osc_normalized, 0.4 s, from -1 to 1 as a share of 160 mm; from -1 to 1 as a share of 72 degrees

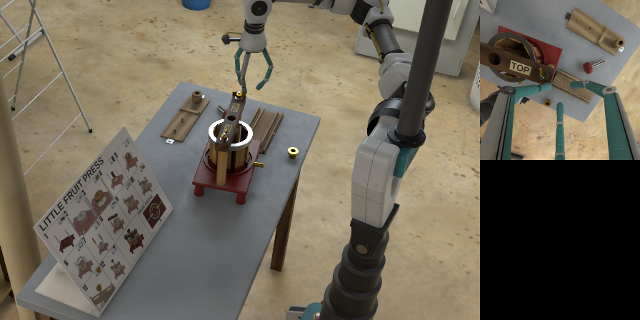R 534 -237 244, 1 0 -100, 14 -99 0, 47, tips 0 -26 199, 27 15 200, -27 16 199. Base. Camera -194 1241 1378, 33 -67 -66, -86 -50 7

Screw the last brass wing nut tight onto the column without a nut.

[0.002, 0.152, -0.001, 0.000, 0.000, 0.034, 0.42, 0.000, -0.029, 0.004, 0.000, 0.000, 0.000, 0.000, 0.000, 0.000, 0.000, 0.000, 0.000]
